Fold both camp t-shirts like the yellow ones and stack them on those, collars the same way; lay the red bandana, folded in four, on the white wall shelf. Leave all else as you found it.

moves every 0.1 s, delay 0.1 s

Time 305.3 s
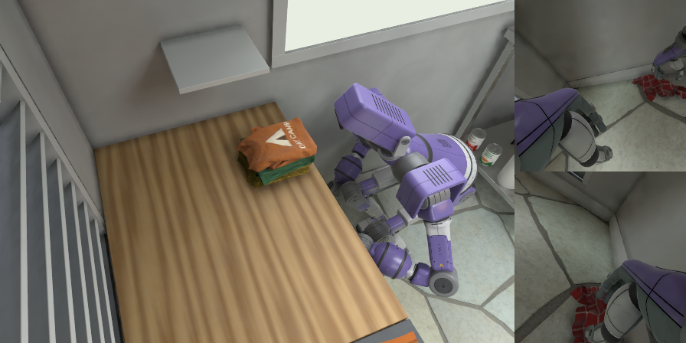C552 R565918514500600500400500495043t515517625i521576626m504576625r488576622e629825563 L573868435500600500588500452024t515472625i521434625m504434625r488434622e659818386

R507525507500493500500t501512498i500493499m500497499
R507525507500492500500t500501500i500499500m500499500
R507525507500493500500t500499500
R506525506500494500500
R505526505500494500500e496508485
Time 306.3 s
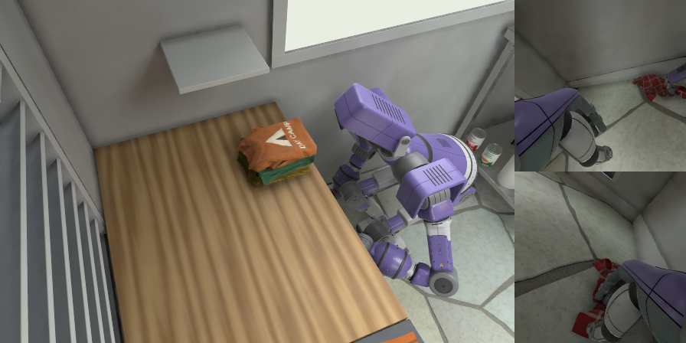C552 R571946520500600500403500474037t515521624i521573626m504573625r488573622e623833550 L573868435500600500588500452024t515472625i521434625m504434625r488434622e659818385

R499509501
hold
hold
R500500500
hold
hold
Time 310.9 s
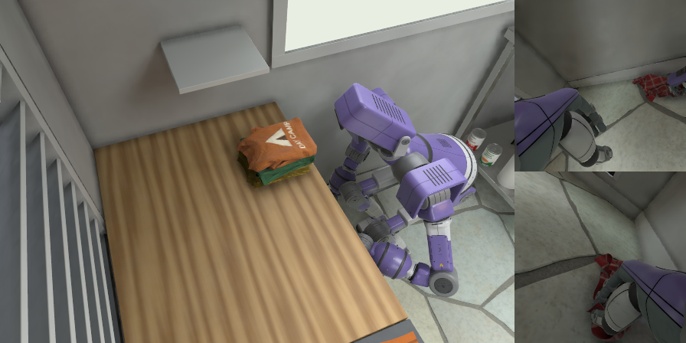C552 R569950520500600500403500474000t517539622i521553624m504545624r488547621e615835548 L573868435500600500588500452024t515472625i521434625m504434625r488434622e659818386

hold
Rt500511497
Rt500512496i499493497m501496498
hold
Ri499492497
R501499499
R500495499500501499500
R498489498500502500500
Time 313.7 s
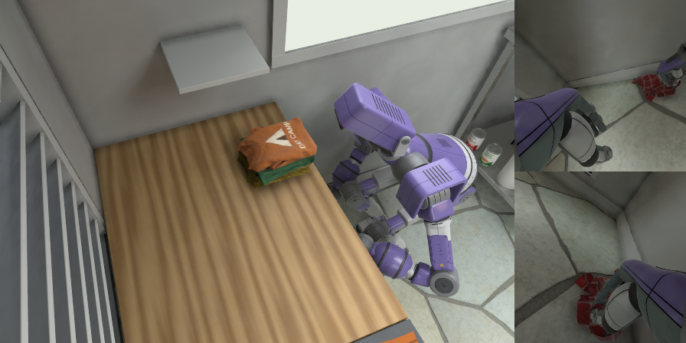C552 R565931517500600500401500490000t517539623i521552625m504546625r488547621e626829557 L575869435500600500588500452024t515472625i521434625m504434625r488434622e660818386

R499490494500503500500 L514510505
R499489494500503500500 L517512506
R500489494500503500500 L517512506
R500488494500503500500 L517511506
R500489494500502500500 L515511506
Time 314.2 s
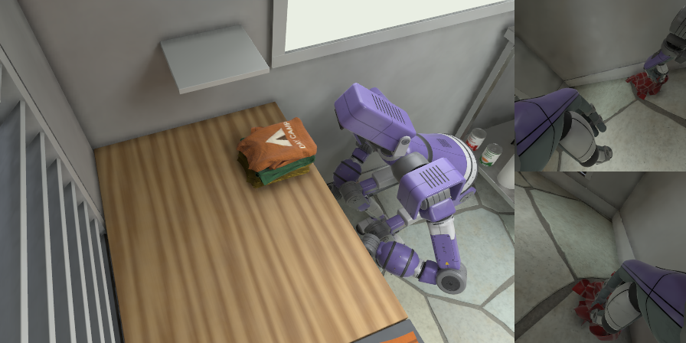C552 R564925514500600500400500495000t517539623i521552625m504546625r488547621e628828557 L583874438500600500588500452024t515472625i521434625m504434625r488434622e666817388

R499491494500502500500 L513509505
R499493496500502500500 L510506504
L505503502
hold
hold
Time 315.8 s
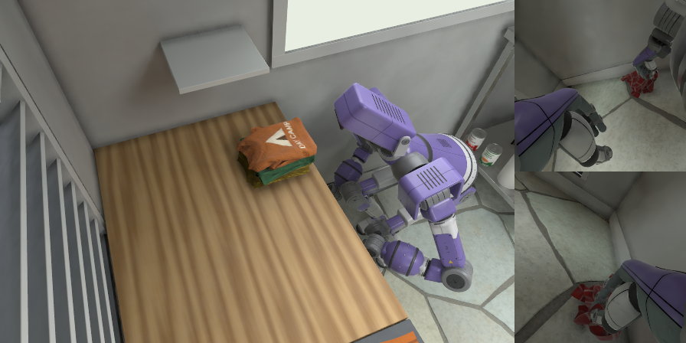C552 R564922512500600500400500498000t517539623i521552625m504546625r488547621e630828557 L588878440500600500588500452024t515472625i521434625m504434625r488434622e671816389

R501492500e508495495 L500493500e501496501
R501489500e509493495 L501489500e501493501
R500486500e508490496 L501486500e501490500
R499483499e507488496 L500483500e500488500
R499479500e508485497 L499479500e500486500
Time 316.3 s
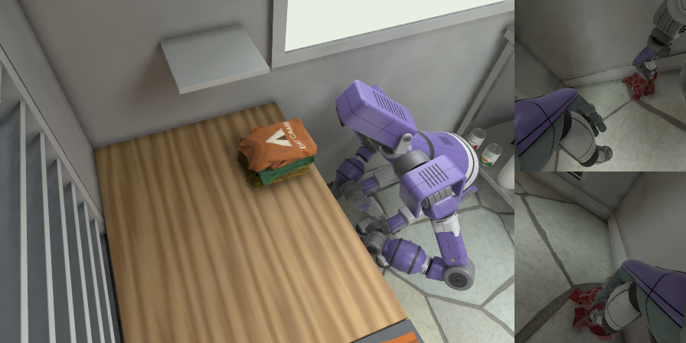C552 R564916512500600500400500498000t517539623i521552625m504546625r488547621e633825555 L588872440500600500588500452024t515472625i521434625m504434625r488434622e672813389

R499476500e508483498 L499476500e501484500
R500474500500500501500e508482499 L500474499499500500500e501482500
R500477500e506482498 L500476500e501482500
R499478500e505482497 L500478500e501481501
R499478500e504482497 L499478500e501480501
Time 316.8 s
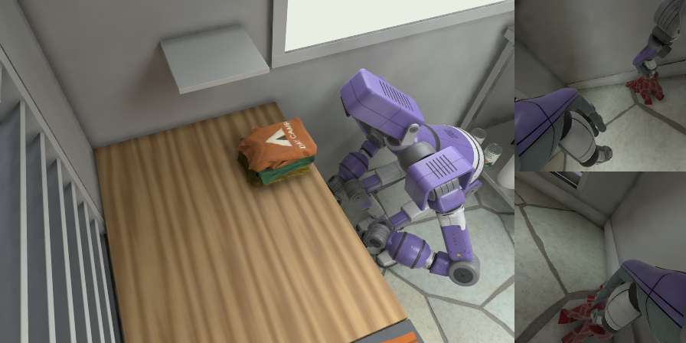C552 R564902512499600500400499498000t517539623i521552625m504546625r488547621e638814554 L588858440500600499588500452024t515472625i521434625m504434625r488434622e672802389

R500478500e504481497 L499478500e501480501
R500479500e503481496 L500479500e501480502
R499479499e503481496 L500479500e502478502
R499479500e503481497 L500479500e501478501
R499479500e503480497 L500479500500500501500e501478501
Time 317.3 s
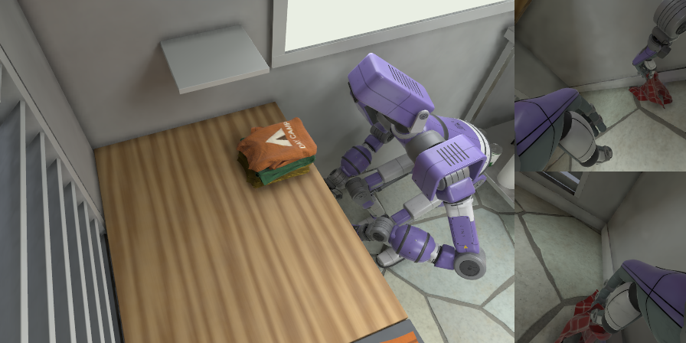C552 R563890512499600500400499498000t517539623i521552625m504546625r488547621e640803552 L588846440500600499588500452024t515472625i521434625m504434625r488434622e673790390

R500480500e503481497 L500480500e501479502
R500479499e503480497 L500479500e501479502
R500480500e502480497 L500480500e500479502
R500481500e502480497 L500481500e500479502
R500481500e502481497 L500481500e500480502
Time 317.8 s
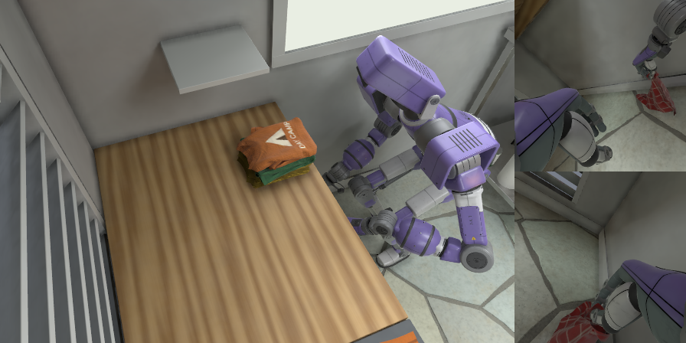C552 R563879512499600500400499498000t517539623i521552625m504546625r488547621e641792551 L588835440499600499588501452024t515472625i521434625m504434625r488434622e673778391

R500480500e502481497 L500481500e501480502
R500481500e502481497 L500481500e500480502
R500481500e502481497 L500481500e500480502
R500480500e502481498 L499480500e500480502
R500481500e502481498 L500481500e500481502
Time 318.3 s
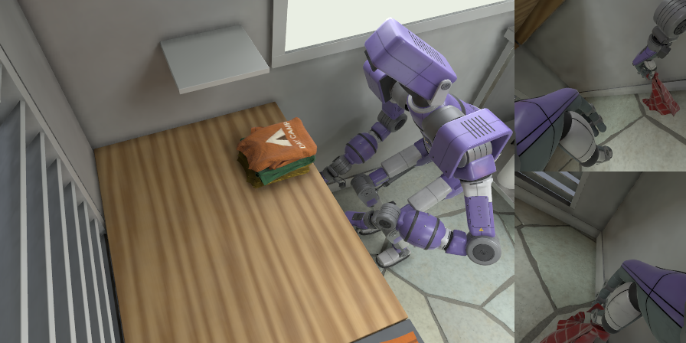C552 R563869512499600499400499498000t517539623i521552625m504546625r488547621e642784549 L588825440499600500588501452024t515472625i521434625m504434625r488434622e674770392

R500481500e502481498 L500481499e500480501
R500480500e502481498 L500479500e500480501
R500480500e502481498 L500479500e500480501
R500481500e502481498 L500481500e500481501
R500481500e502482498 L500483500e500481501
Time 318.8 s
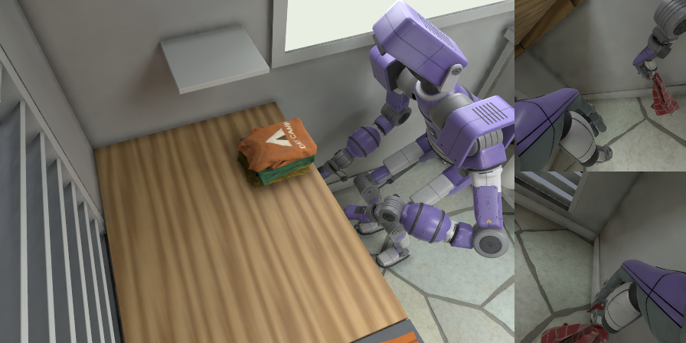C552 R563858512499600500400499498000t517539623i521552625m504546625r488547621e643773548 L588814440499600499588501452024t515472625i521434625m504434625r488434622e674759392

R500480500e502482498 L500481500e500481501
R500481500e502482498 L500480500e500481501
R500481500e502482498 L500480500e500481501
R500480500e502482498 L500480500e500481500
R500480500e502482498 L500481500e500481500
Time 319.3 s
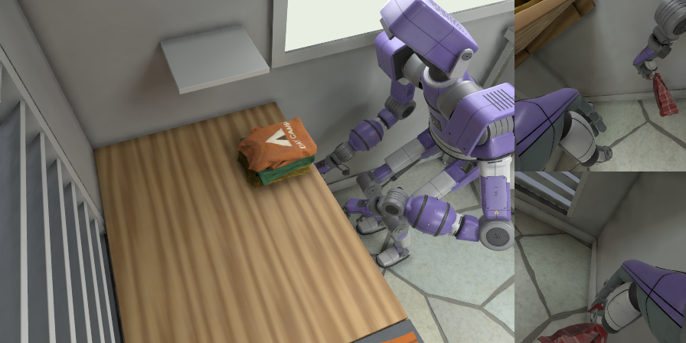C552 R563846512500600500400500498000t517539623i521552625m504546625r488547621e644762547 L588802440499600499588501452024t515472625i521434625m504434625r488434622e674746393

R500480500e502481498 L500481500e500481500
R500480500e502482498 L500480500e500481500
R500480500e503482498 L500479500e500481500
R500480500e503482498 L500480500e500481500
R500480500e503482498 L500480500e500481500
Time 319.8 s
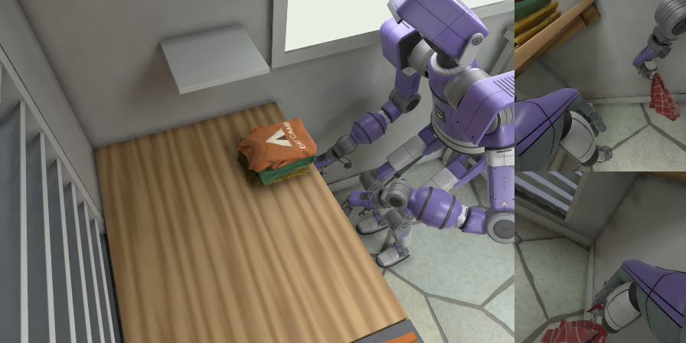C552 R563836512500600499400500498000t517539623i521552625m504546625r488547621e645753546 L588792440499600500588501452024t515472625i521434625m504434625r488434622e674738393

R500480500e502482498 L500481499e500481500
R500480500e503481497 L500479500e500480500
R501481501e503481496 L500481500500500499500e500480501
R501484500e502481495 L500484500e500481502
R500486500e500482494 L501486500e501482502
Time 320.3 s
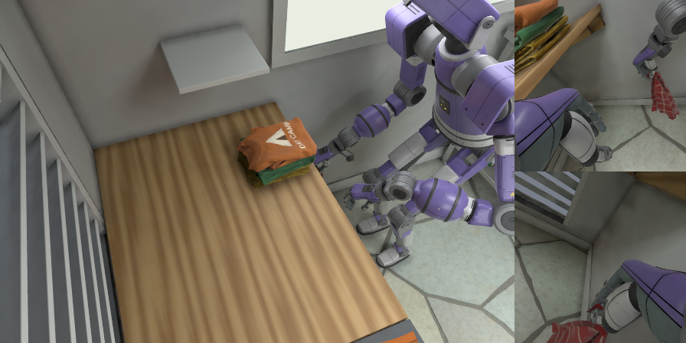C552 R564826512500600499400500498000t517539623i521552625m504546625r488547621e647743545 L588782440500600499588500452024t515472625i521434625m504434625r488434622e674727393

R500490500e501487495 L501490501e501486501
R501493500e502492496 L501494501e500492500
R502496500e503497497 Le500497500
Re502499498 L500498500
R500499501
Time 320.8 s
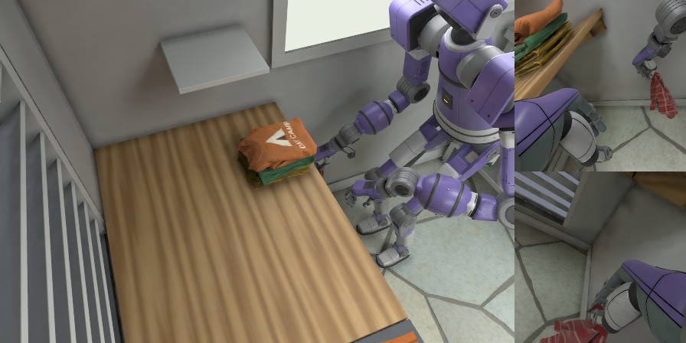C552 R564822512500600500400500498000t517539623i521552625m504546625r488547621e647737542 L588778440500600499588500452024t515472625i521434625m504434625r488434622e674721394

hold
hold
hold
hold
hold
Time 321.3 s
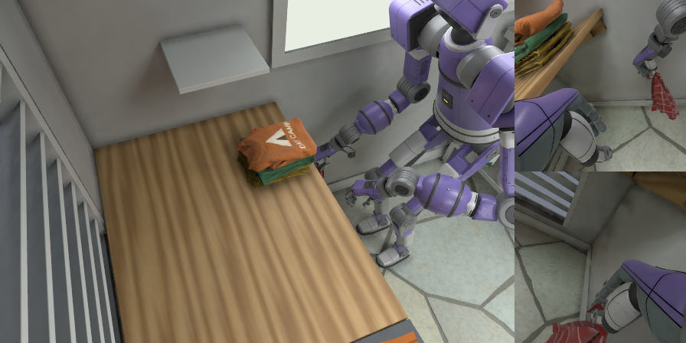C552 R564822512500600499400500498000t517539623i521552625m504546625r488547621e648737542 L588778440500600499588500452024t515472625i521434625m504434625r488434622e674721394

hold
hold
hold
hold
hold
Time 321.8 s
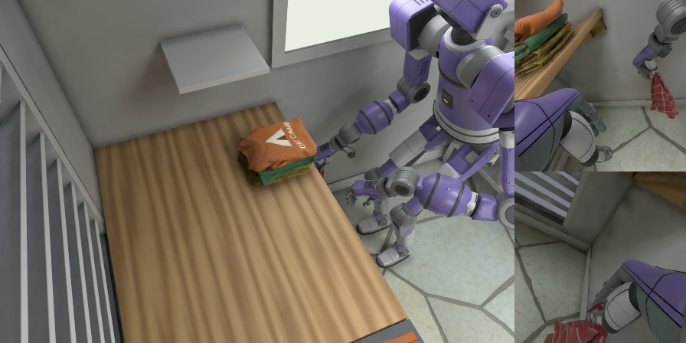C552 R564822512500600500400500498000t517539623i521552625m504546625r488547621e648737542 L588778440500600499588500452024t515472625i521434625m504434625r488434622e674721394

hold
hold
hold
hold
hold
hold
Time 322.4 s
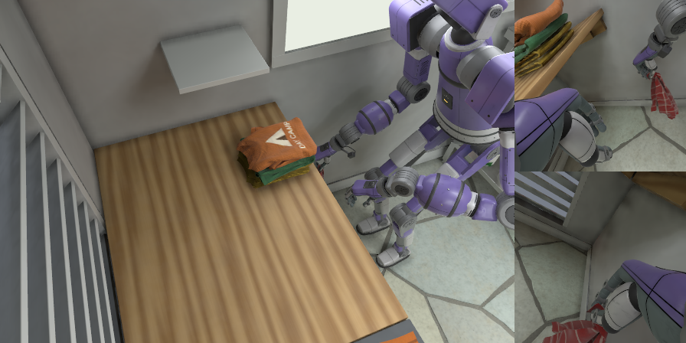C552 R564822512500600500400500498000t517539623i521552625m504546625r488547621e648737542 L588778440500600499588500452024t515472625i521434625m504434625r488434622e674721394

hold
hold
hold
hold
hold
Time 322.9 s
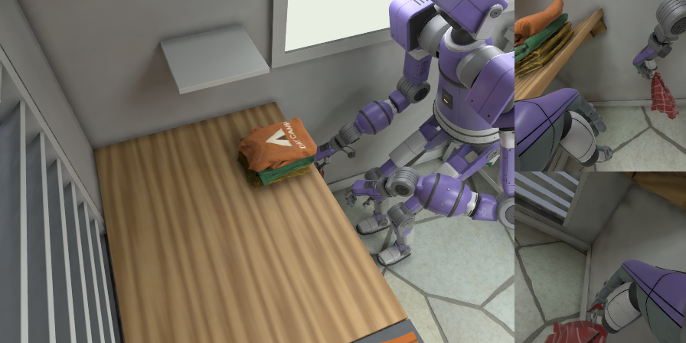C552 R564822512500600499400500498000t517539623i521552625m504546625r488547621e648737542 L588778440500600499588500452024t515472625i521434625m504434625r488434622e674721394

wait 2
B499501500
B498504500
B497509500
R500500499 B495513500
B494518500
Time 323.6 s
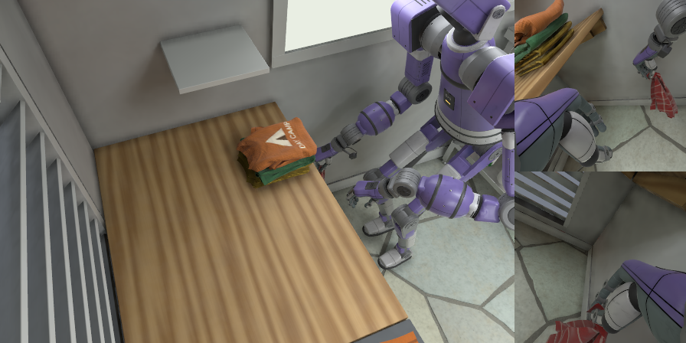C552 R566822510500600499400500498000t517539623i521552625m504546625r488547621e649737541 L590778438500600499588500452024t515472625i521434625m504434625r488434622e676721392

B493522500
B491525500
B490529500
B489531500
B488533500
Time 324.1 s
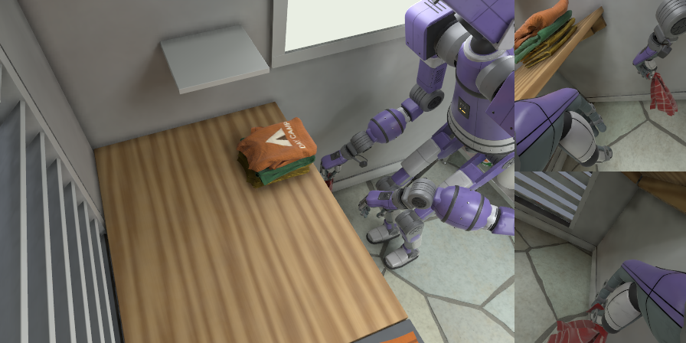C552 R575822499500600499400500498000t517539623i521552625m504546625r488547621e657737531 L599778427500600499588500452024t515472625i521434625m504434625r488434622e684721382

B488535500
R500500501500500499500 B487537500
B487537500
B487538500
L500500500 B488537500
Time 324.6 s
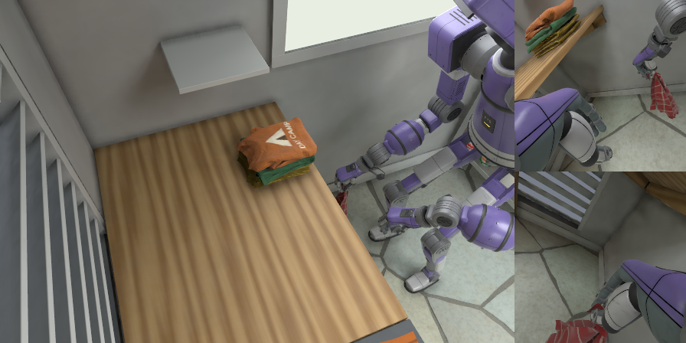C552 R589822484500600499400500498000t517539623i521552625m504546625r488547621e670737515 L613778411500600499588500452024t515472625i521434625m504434625r488434622e697721367

B488535500
R500500500 B488534500
B489532500
B490530500
B491527500
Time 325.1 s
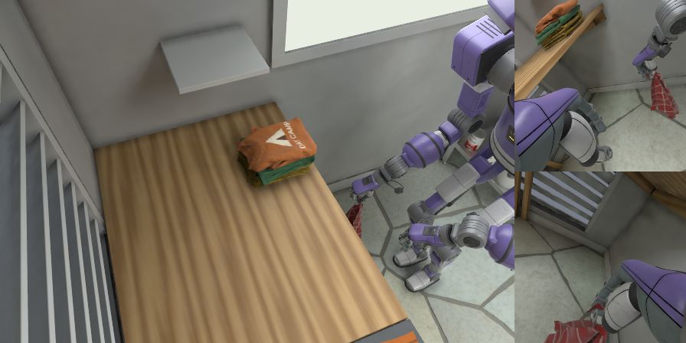C552 R602822468500600500400500498000t517539623i521552625m504546625r488547621e683737500 L626778396500600500588500452024t515472625i521434625m504434625r488434622e710721351

B492523500
B493519500
B494515500
B496511500
B498506500
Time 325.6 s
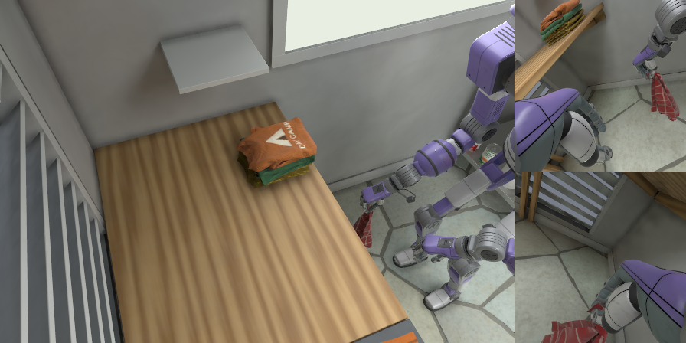C552 R609822459500600500400500498000t517539623i521552625m504546625r488547621e693737489 L633778387500600500588500452024t515472625i521434625m504434625r488434622e719721341

hold
hold
hold
hold
hold
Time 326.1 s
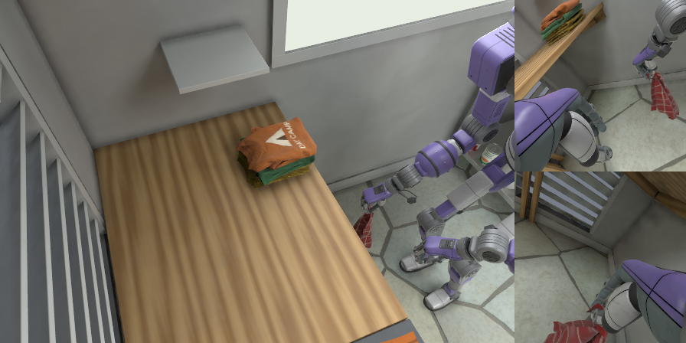C552 R610822459500600499400500498000t517539623i521552625m504546625r488547621e693737489 L633778386500600499588500452024t515472625i521434625m504434625r488434622e720721340

hold
hold
hold
hold
hold
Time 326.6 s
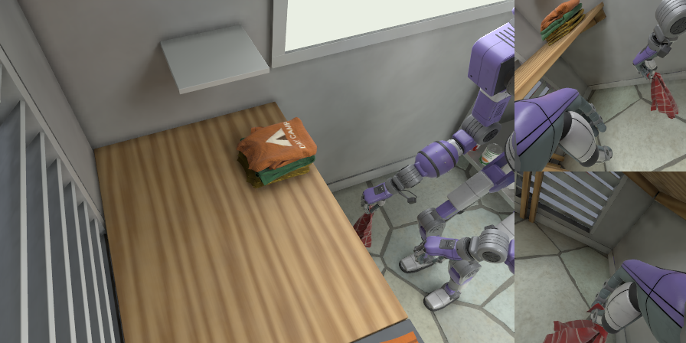C552 R610822459500600499400500498000t517539623i521552625m504546625r488547621e693737489 L634778386500600499588500452024t515472625i521434625m504434625r488434622e720721340

hold
hold
hold
hold
hold
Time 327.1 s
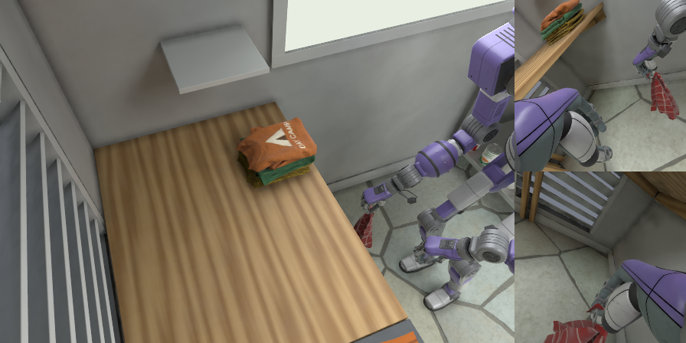C552 R610822459500600499400500498000t517539623i521552625m504546625r488547621e693737489 L634778386500600499588500452024t515472625i521434625m504434625r488434622e720721340

hold
hold
hold
hold
hold
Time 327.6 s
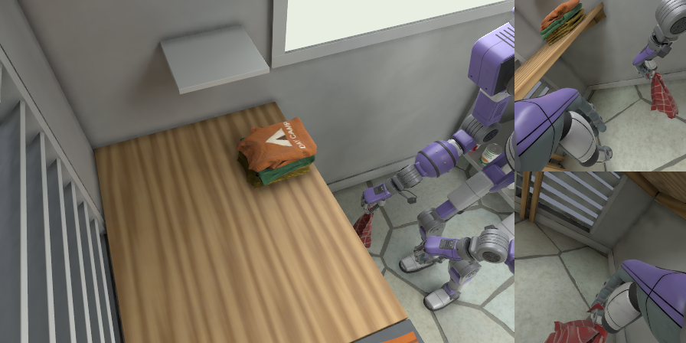C552 R610822459500600499400500498000t517539623i521552625m504546625r488547621e693737489 L634778386500600499588500452024t515472625i521434625m504434625r488434622e720721340

hold
hold
hold
hold
hold
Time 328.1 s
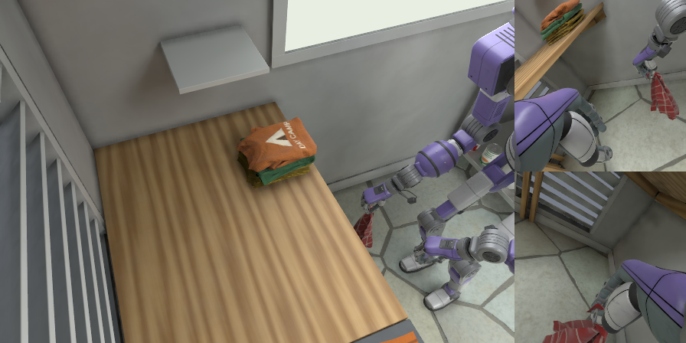C552 R610822459500600499400500498000t517539623i521552625m504546625r488547621e693737489 L634778386500600499588500452024t515472625i521434625m504434625r488434622e720721340

hold
hold
hold
hold
hold
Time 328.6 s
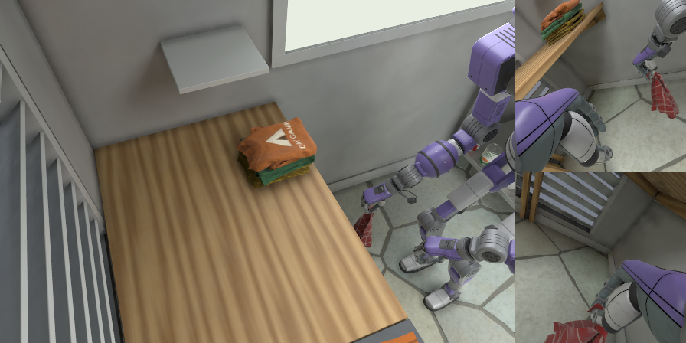C552 R610822459500600499400500498000t517539623i521552625m504546625r488547621e693737489 L634778386500600499588500452024t515472625i521434625m504434625r488434622e720721340

hold
hold
R496492498500499501500e497500507 L500497498501499500500
R491482495e494499515 L501493496502499500500
R486472493500498502500e488499524 L501488495502498500500
R483465491500498504500e483498528 L501485493503497500500
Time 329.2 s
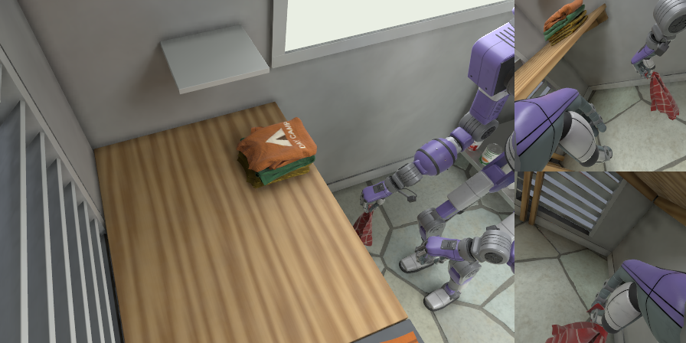C552 R606815457498600500400498496000t517539623i521552625m504546625r488547621e690737495 L634775385500600502588501453024t515472625i521434625m504434625r488434622e721719339

R482461490500497504500e484498522 L500484492504497500500
R483461489499497504500e489499511 L500485492504497500500
R484461489499497504500 L500485492504497500500
R484460490500498504500 L500484493504497500500
R484460490500498504500 L499484492504497500500
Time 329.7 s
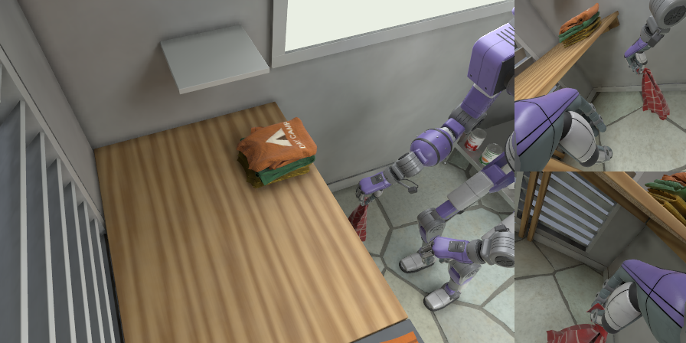C552 R597795452491600499401491491000t517539623i521552625m504546625r488547621e685736501 L634767381500600508591504458024t515472625i521434625m504434625r488434622e722715335

R485459489499497505500 L499484492505497500500
R487460490499497505500 L499485492505497500500
R487459490500498505500 L500485492504497499500
R488459490500498505500e485501499 L499485492504497499500
R489459490499498505500 L499484493505497500500
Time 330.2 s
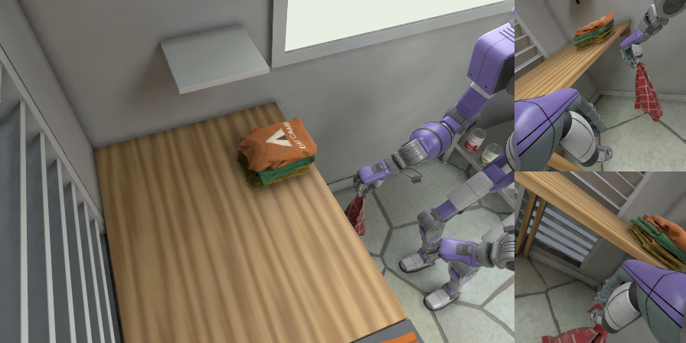C552 R589773446482598498402482487000t517539623i521552625m504546625r488547621e679737500 L634759377500599516593506464024t515472625i521434625m504434625r488434622e724709330

R490458490499498505500 L498484493505497501500
R491458490499498505500 L498485492505497500500
R493459490499498505500 L498485492505497500500
R494457489499498506500 L498484491505497500500
R495457489499498506500e481500491 L498484492506497500500
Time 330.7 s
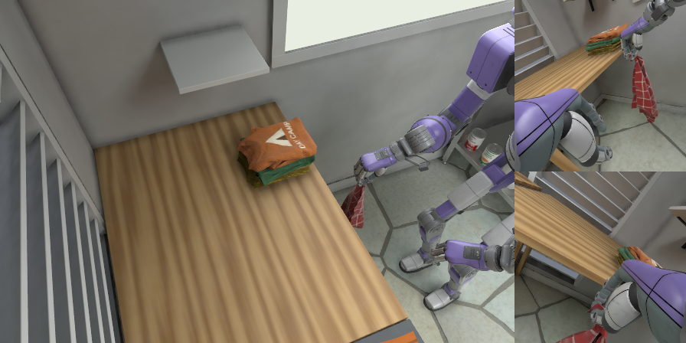C552 R584747440471596495406471483000t517539623i521552625m504546625r488547621e669738496 L632749373498596527595510471024t515472625i521434625m504434625r488434622e725702325

R495458489499498506500 L497484492506497501500
R496457488499498506500 L497485491506497501500
R497459488499498506500 L497486491505497500500
R497458487498498506500e475498485 L496485491505498500500
R498459487498498506500e469494490 L496485492506498501500
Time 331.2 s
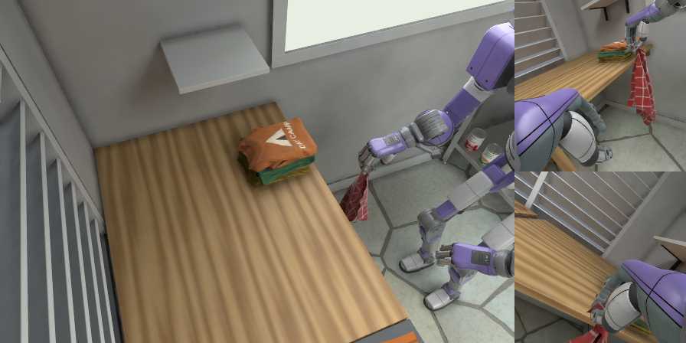C552 R582726434462592492410461481000t517539623i521552625m504546625r488547621e660738490 L631741369496593535596513477024t515472625i521434625m504434625r488434622e726697323

R498458488499498507500e466491491 L496485493506497501500
R498458489499498507500e468491486 L496485492506497500500
R498457489498498507500e469490482 L495486493506497500500
R497457488498498507500e466486485 L495486493506497500500
R496458489498499507500e465482489 L495486495506497500500
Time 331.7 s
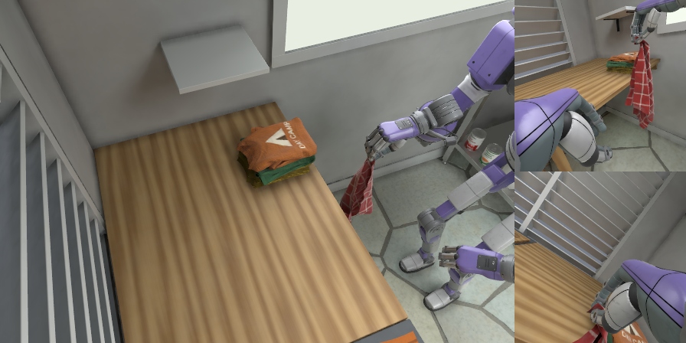C552 R580700427450585487417448479000t517539623i521552624m504546625r488547621e639732481 L628732365493588547597516484024t515472625i521434625m504434625r488434622e727693321

R496458491498499508500e468481486 L495486495506497500500
R496458491497498508500e471482485 L494487496506497500500
R495457492497498508500e469478489 L494487497506496500500
R494457493498498509500e470474493 L494487497506496500500
R495458493498498509500e475476491 L495487497506496499500
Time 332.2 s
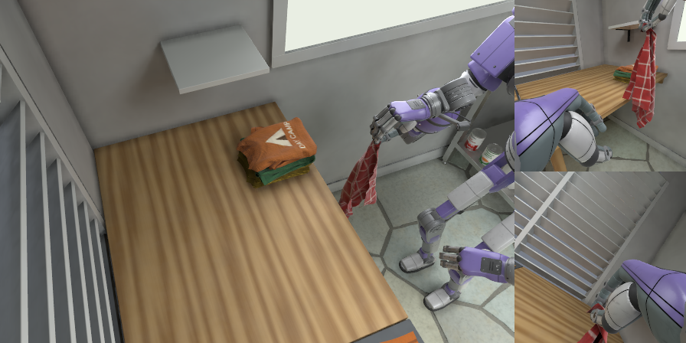C552 R577679422439577482426436479000t517539623i521552624m504545625r488547621e625722476 L625725364490583555598518492024t515472625i521434625m504434625r488434622e727692320

R495457492497498509500e479478488 L495487497506496499500
R494457492496498510500e482479487 L495488497506496500500
R494458493496498510500e481477494 L494489497507495500500
R494458494497498510500e480474499 L494488497507495500500
R494457495497498511500e481473501 L494487497506495501500
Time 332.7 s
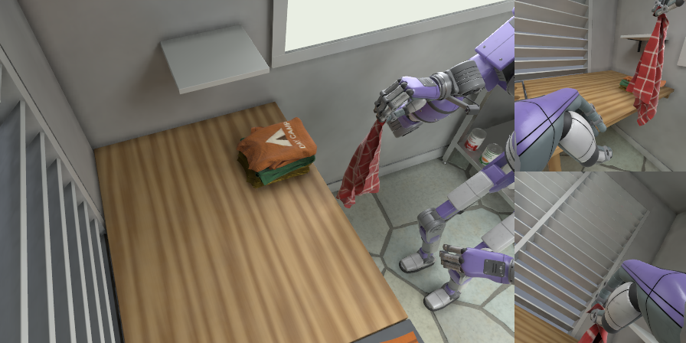C552 R573655418427564476439423481000t517539623i521552624m504545625r488547621e613710470 L622718362486576563599517502024t515472625i521434625m504434625r488434622e726692320

R494459494496498511500e485477499 L495489497506495501500
R495467496496499509500 L496492498505496500500
R496477498498499507500 L497494498504497500500
R497488499
R499496500499500501500
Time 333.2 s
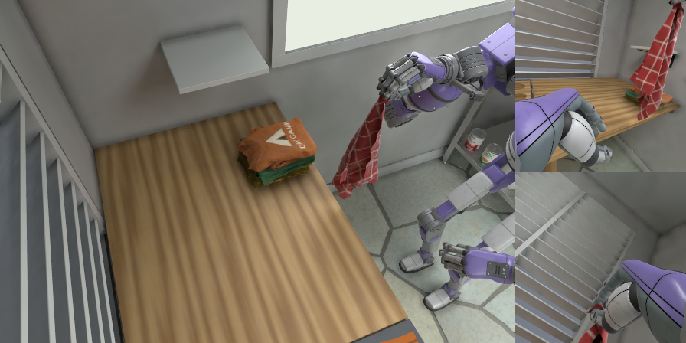C552 R570637416419550471452414483000t517539623i521552624m504545625r488547621e606699470 L619713361480570569598517510024t515472625i521434625m504434625r488434622e726691320

hold
hold
hold
hold
hold
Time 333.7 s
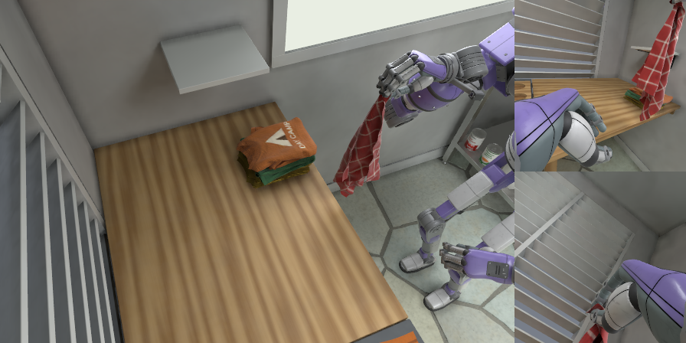C552 R570637416418550471453413484000t517539623i521552624m504545625r488547621e606698469 L619713361480570569598517510024t515472625i521434625m504434625r488434622e726692320

hold
hold
hold
hold
hold
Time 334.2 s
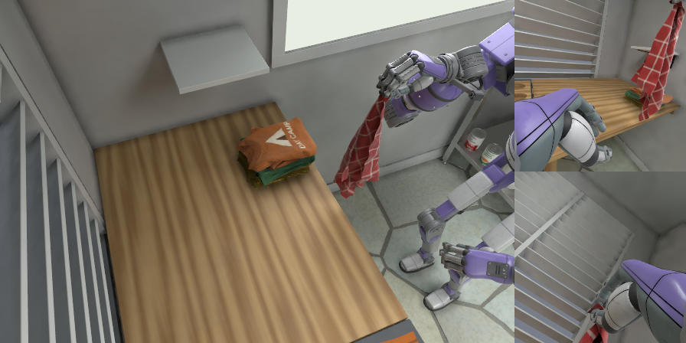C552 R570637416418550471453413484000t517539623i521552624m504545625r488547621e606698469 L619713361480570569598517510024t515472625i521434625m504434625r488434622e726692320

hold
hold
hold
hold
hold
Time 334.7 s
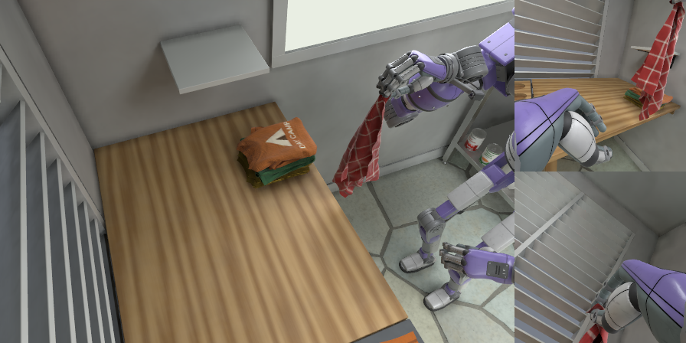C552 R570637416418550471452413484000t517539623i521552624m504545625r488547621e606698469 L619713361480570569598517510024t515472625i521434625m504434625r488434622e726692320

hold
hold
hold
hold
hold
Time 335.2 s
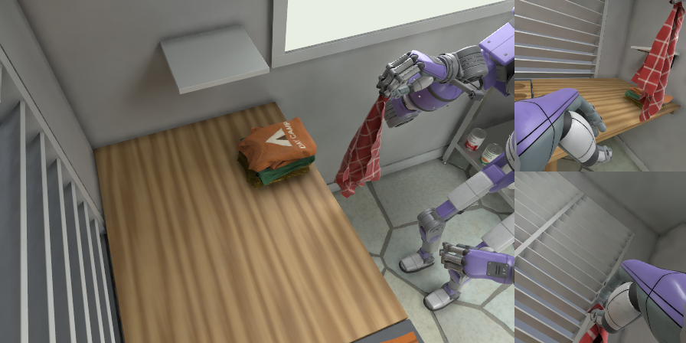C552 R570637416418550471452413484000t517539623i521552624m504545625r488547621e606698469 L619713361480570569598517510024t515472625i521434625m504434625r488434622e726692320

hold
hold
hold
hold
hold
hold
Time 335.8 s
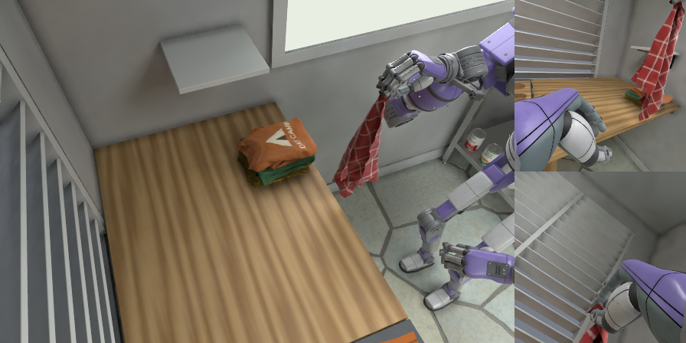C552 R570637416418550471452413484000t517539623i521552624m504545625r488547621e606698469 L619713361480570569598517510024t515472625i521434625m504434625r488434622e726692320

hold
hold
hold
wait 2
B501500500
B508500500
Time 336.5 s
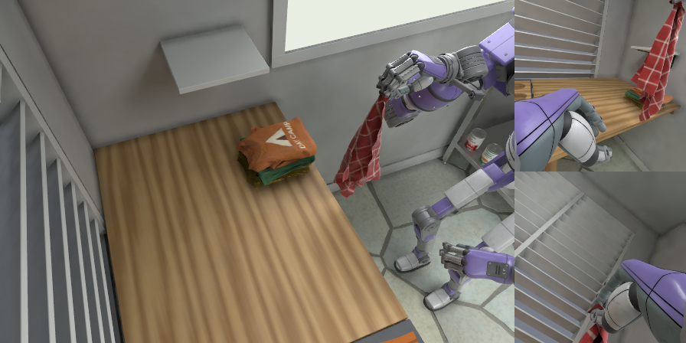C552 R570637416418550471452413484000t517539623i521552624m504545625r488547621e606698469 L619713361480570569598517510024t515472625i521434625m504434625r488434622e726692320

B521500500
B535500500
B547500500
B555500500
B560500500
